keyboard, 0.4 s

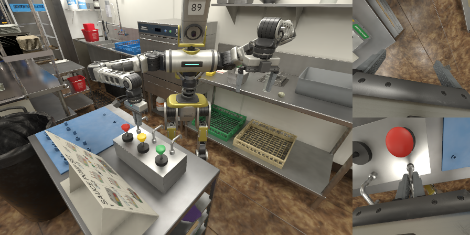R -183 476 672, -1 100 2, -77 -2 64, 10. L 301 273 618, 0 100 0, 100 0 5, 110. Base. Camera 646, 0 55 83, 100 0 0

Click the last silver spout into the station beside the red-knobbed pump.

R> z40
